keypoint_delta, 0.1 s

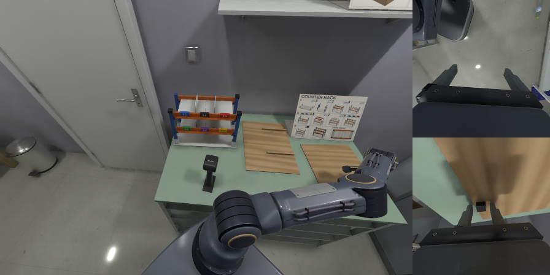R 741 717 327, 39 91 -10, 23 0 97, 40. L -397 490 -307, 0 100 0, -43 0 -91, 110. Base. Head -45 48. Camera 743, 0 75 67, 100 0 0

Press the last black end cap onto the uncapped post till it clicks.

R501502500508500534492500465 L500500500 B500500500 E501500
